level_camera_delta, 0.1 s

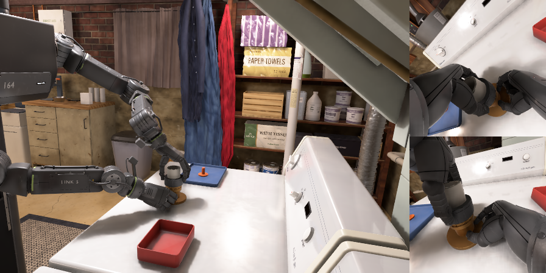R -99 411 836, 35 63 69, 90 -3 -44, 11, tips 19 22 103, 16 55 103, 5 37 62, -8 34 54, -18 33 49. L -90 350 860, 0 100 0, -100 0 3, 57, tips 8 -6 104, 17 -75 105, 2 -75 106, -11 -70 102, -23 -71 92. Base. Camera 424, 1 23 97, 100 -3 0

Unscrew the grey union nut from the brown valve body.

R499516501499500504509t494494501i497508502m500500499r500500500l500500500 L502501501500526500505t502504500i500496500m500496500r500495500l501497500 B500500500
